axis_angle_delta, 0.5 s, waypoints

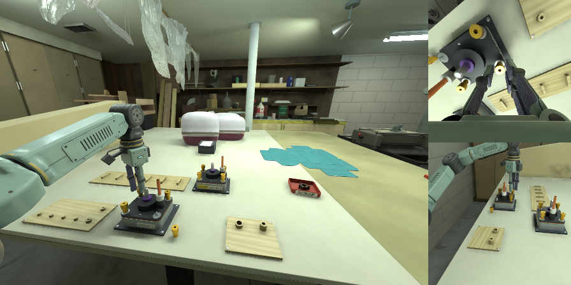R 747 45 90, 0 0 -100, 86 51 0, 24. Base. Camera 243 -35 378, 89 -36 -28, -37 -93 0

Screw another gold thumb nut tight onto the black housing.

position: -0.1 0.0 0.0; rotation: 0.01 0.00 1.00 12.2; gripper: 1.4
base: 0.0 0.0 0.0
